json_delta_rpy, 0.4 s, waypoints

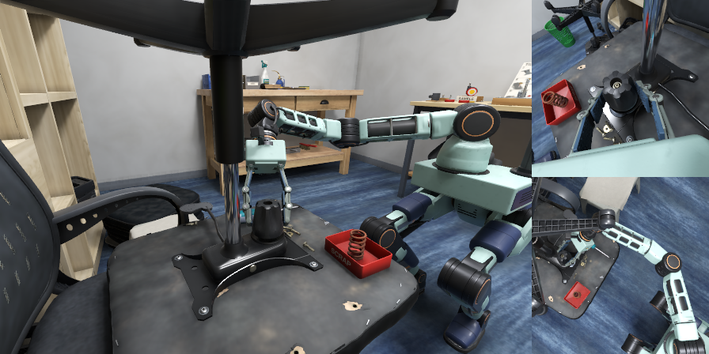R 707 -42 625, 31 66 -69, 91 -41 2, 66. Base. Camera 942 390 886, -45 -83 -33, -88 47 0

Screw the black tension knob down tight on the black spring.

{"arm": {"position": {"x": -0.5, "y": -0.1, "z": -1.0}, "rotation": {"roll": 0.0, "pitch": 0.0, "yaw": -8.4}, "grip": 0.41}, "base": {"forward": 0.1, "left": 0.1, "turn_left": 0.0}}
